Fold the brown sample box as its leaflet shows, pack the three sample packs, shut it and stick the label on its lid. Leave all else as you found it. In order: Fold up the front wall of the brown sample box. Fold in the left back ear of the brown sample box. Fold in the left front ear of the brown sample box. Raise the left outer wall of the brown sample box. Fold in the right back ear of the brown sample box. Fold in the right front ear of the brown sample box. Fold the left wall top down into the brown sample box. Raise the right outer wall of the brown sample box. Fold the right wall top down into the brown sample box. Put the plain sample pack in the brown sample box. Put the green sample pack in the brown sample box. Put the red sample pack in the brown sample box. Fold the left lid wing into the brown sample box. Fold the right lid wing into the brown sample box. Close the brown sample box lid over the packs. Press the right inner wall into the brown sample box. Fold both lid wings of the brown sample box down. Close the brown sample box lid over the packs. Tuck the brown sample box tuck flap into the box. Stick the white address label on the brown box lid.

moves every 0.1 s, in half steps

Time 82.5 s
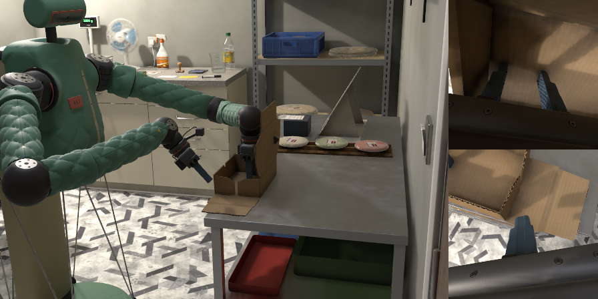C517 R480648659564577495515481403000e370607562 L516662704500600500468500405046e484626825

R479526496510532478500e479538502
R480526498511530480500
R483528496511530480500
R483530496511532480500
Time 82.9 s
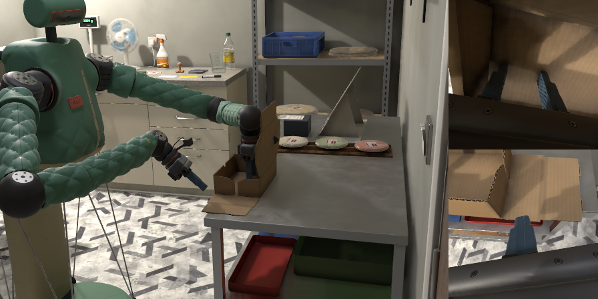C517 R476655658573567486491489401000e365615562 L516662704500600500468500405046e484626825

R483532496510532478500
R483530496510532478500
R483528496511530480500
R491516499508518488500
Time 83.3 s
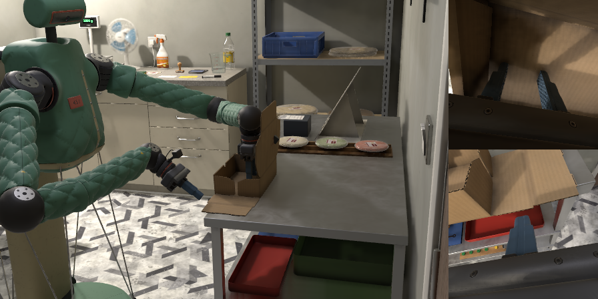C517 R472661657577558474469500405000e362627566 L516662704500600500468500405046e484626825

R496504502
hold
hold
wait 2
R512508497e510500504
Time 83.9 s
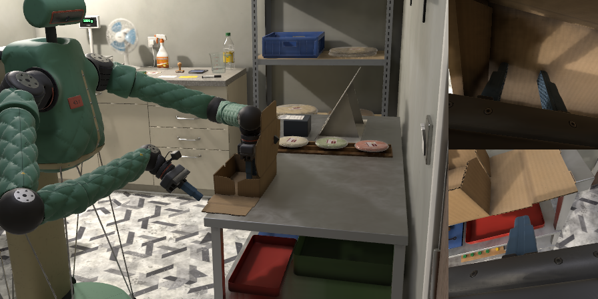C517 R473661657577558474468500405000e361628566 L516662704500600500468500405046e484626825

R524518494e514504507
R529522492e514506507
R527520493e513508510
R527520493e514510512
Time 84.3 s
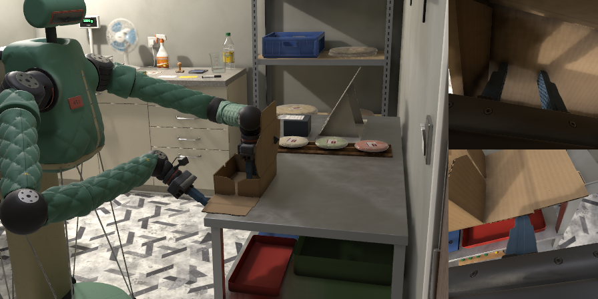C517 R478666655577558474468500405000e363629567 L516662704500600500468500405046e484626825

R525518493e513508510
R516504496499502498500e513502505
R506486499500502500500e512496502
R503478503501500506500
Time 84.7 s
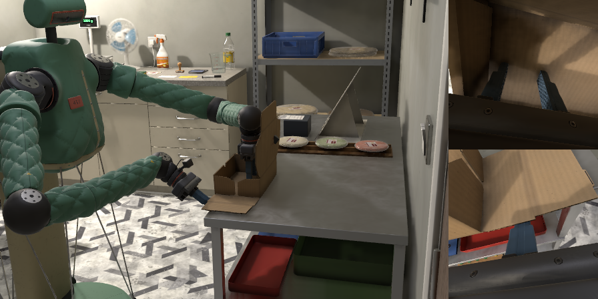C517 R482667654577558473467500406000e365629568 L516662704500600500468500405046e484626825

R506478504504500514500
R509478507505500517500
R513478510507500517500
R515474515506498515500
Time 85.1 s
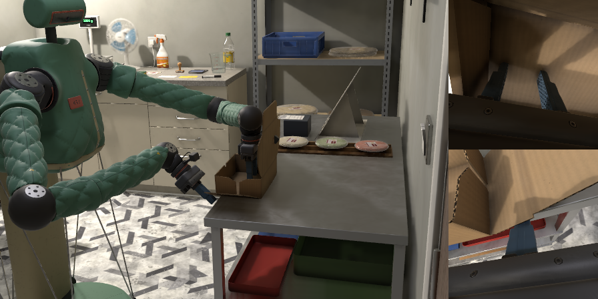C517 R483664654570567475467500406000e369626568 L516662704500600500469500405045e484626825

R514474518505500511500
R516470522502500506500
R518470527
R517472530
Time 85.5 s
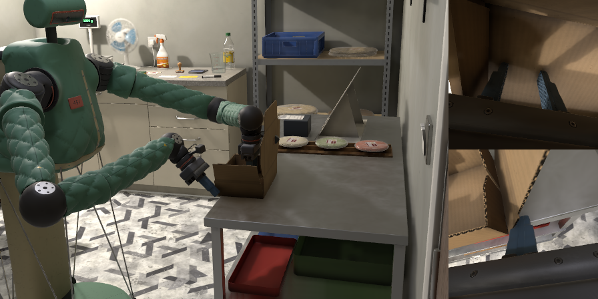C517 R486658659567571477467500406000e375625570 L516662704501600500469500405046e484626825

R515474530500500500500e539496516
R509480522
R502490506 L493518505
R489506485
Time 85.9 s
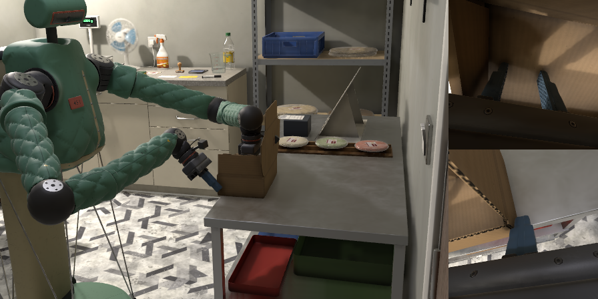C517 R488656661567571477467500406000e379624571 L516662704501600499469500405046e484626825

R476520469499500498500
R467528468497500493500
R461520475495500487500
R448490470496500491500
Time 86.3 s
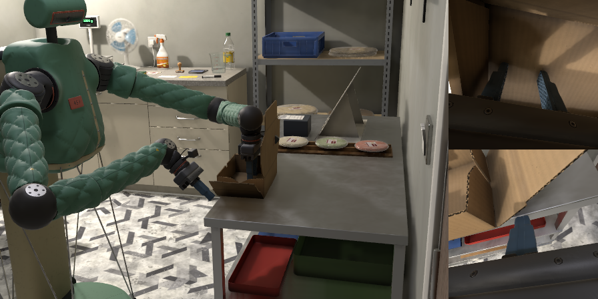C517 R482661655570567476467500406000e369625567 L516662704501600500469500405046e484626825

R441460458e432464464
R453450435e426444458
R471456417502500499500e420440460
R492462414510498502500e420442465
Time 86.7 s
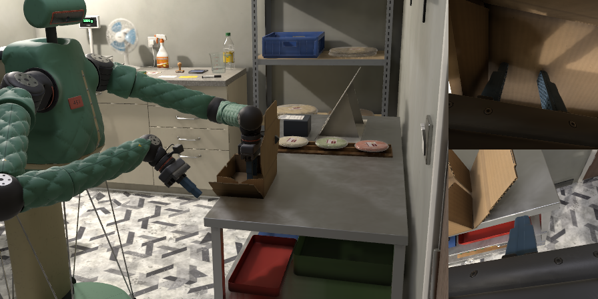C517 R472652640571566476468501405000e353615559 L516662704501600500469500405046e484626825

R503466425519496505500e430446473
R516474452527496508500
R525482476532494508500
R528486490534494509500
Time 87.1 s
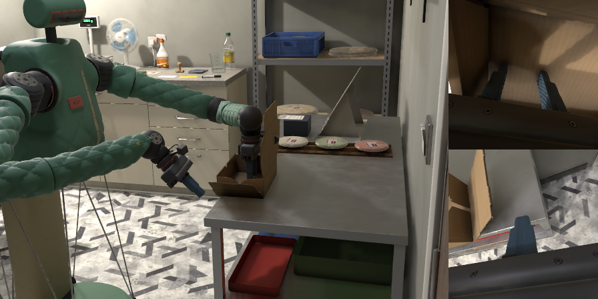C517 R476648630568573493470518406000e342606555 L516662704501600500468500405046e484626825

R527486493534494509500
R528486495534494509500
R528484495534492507500
R527486493534492507500
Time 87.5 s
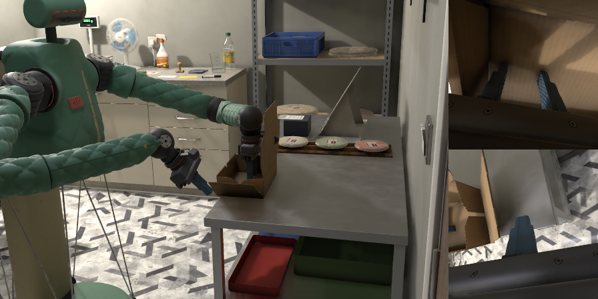C517 R482645629563576515473540412000e340604554 L516662704501600500468500405046e484626825

R527484493536494508500
R527484493536494508500
R525484493531494506500
R516488497519496505500e513500501
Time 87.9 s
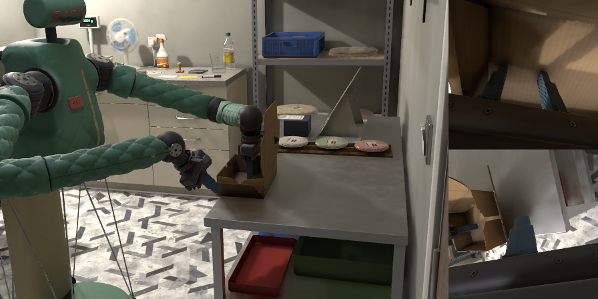C517 R488643627558574535473558423000e341603554 L516662704501600500468500405046e484626825

hold
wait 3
R499498503
hold
R497498503
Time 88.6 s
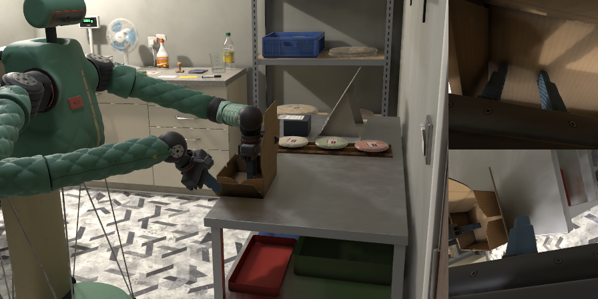C517 R488643627557574537473559424000e342602554 L516662704501600500468500405046e484626825

hold
hold
hold
R521506504499496498500
R543516508497492499500
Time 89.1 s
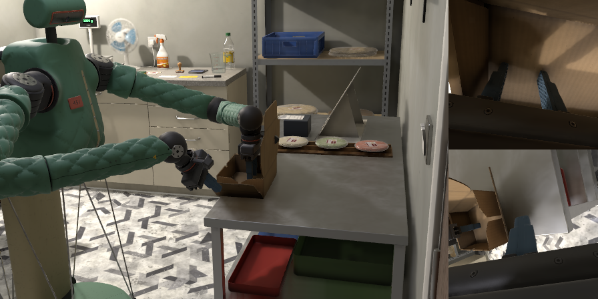C517 R489643627557573537474559423000e343603554 L516662704501600500468500405046e484626825

R550526520
R539522531498498501500
R525496537485500500500
R515464541470502502500
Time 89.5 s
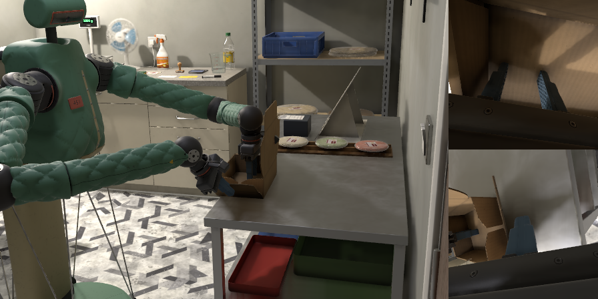C517 R497648631555574538476557421000e354607557 L516662704501600500468500405046e484626825

R513448540462504503500
R511456537463504505500
R512460538463504505500
R511464541463502505500e585478527
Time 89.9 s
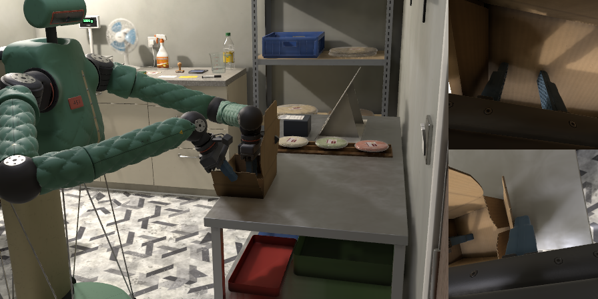C517 R500638640554583513473532409000e368603560 L516662704501600500468500405046e484626825

R511470545462500508500
R512472549463500509500
R518476562468502507500
R517482571475502507516
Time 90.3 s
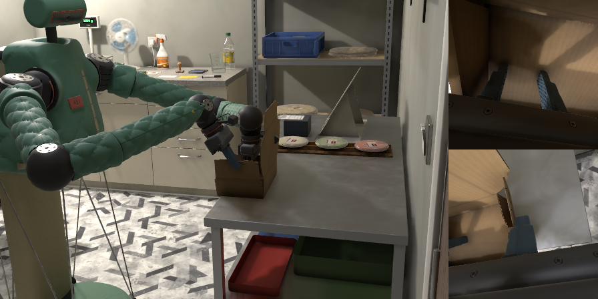C517 R503633650550586491472507404000e386599567 L516662704501600500468500405046e484626825

R508494564e571494539
R494504548494500502535
R491512534
R497518528500498500515
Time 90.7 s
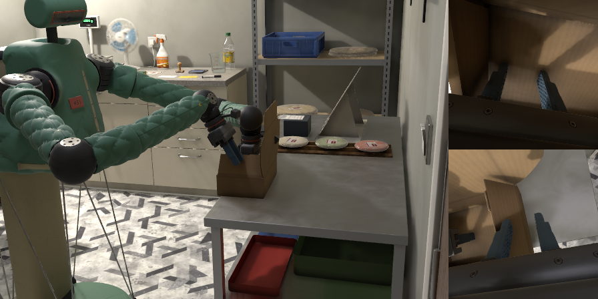C517 R504633659548586485471499404034e396598573 L516662704501600500468500405046e484626825

R503526527
R505532528503500501507
R503540523
R502540514500500500500
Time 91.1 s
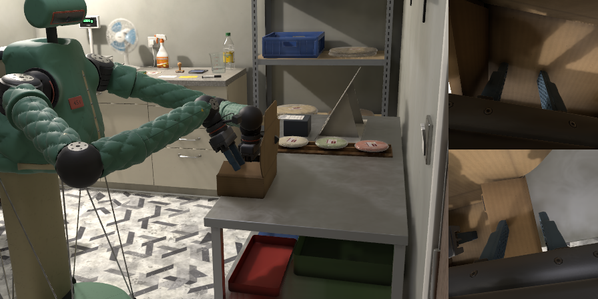C517 R505639665548586486471500404047e399602576 L516662704501600500468500405046e484626825

R499542509
R499540503500498500495
R497540499e497518503
R497540497
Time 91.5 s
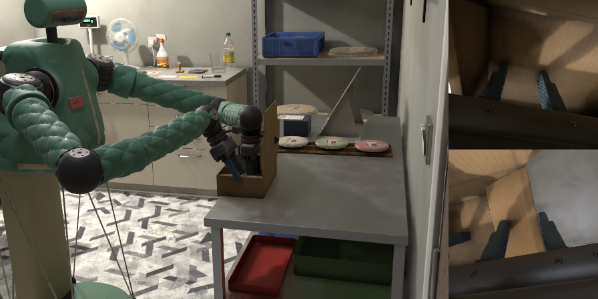C517 R505647665548586486471500404042e399606576 L516662704501600500468500405046e484626825

R498542501
R499542503
R499534503
R498526501
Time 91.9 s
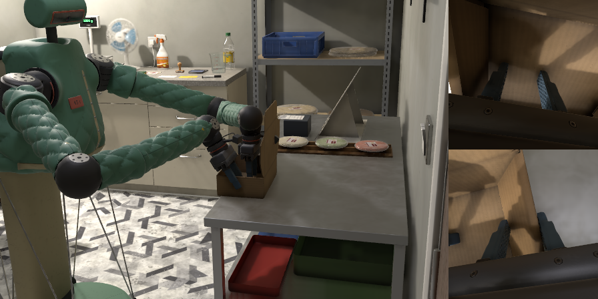C517 R505655665548586486472500404042e397609576 L516662704501600500468500405046e484626825

R498516501
R498504501500500500482
R497498493
R494496485498500501460
